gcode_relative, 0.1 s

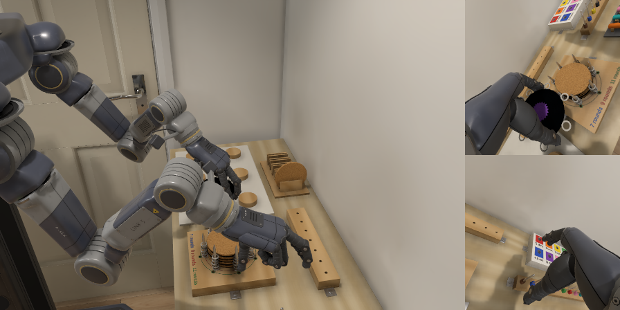R 539 -337 178, 20 -5 -98, 95 -22 20, 96, tips 15 -12 123, 24 106 124, 6 107 125, -10 40 66, -21 39 60. L 459 -51 144, 0 1 -100, -85 53 0, 93, tips 15 7 124, 23 -99 126, 6 -103 125, -10 -41 59, -22 -41 53. Base. Camera 402 -830 704, 12 86 -50, 99 -15 -3

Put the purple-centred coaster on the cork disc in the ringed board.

T2 G91 G1 X3.4 Y-23.5 Z0.5 A-0.2 B-0.3 C-1.2 S78.5
